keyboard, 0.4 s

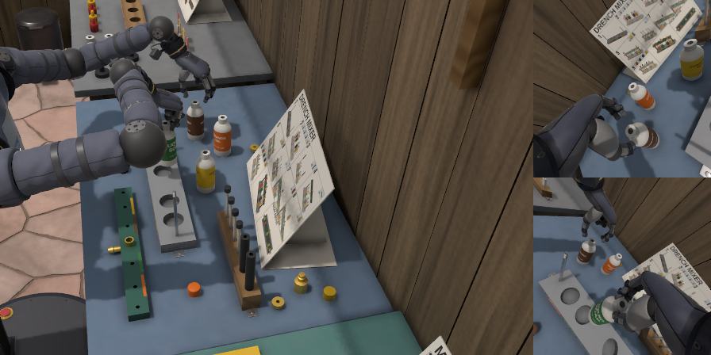R -220 930 1305, 0 100 0, 81 1 58, 16, tips 15 29 124, 24 61 126, 6 59 125, -10 42 56, -22 42 51. L -161 975 1534, 0 100 0, -98 0 22, 49, tips 15 -15 125, 24 -79 126, 6 -79 125, -10 -40 66, -22 -39 60. Base. Camera 1129, 3 64 77, 100 -5 0

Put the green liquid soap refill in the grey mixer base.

R> a13 f32 w13 q1 x15
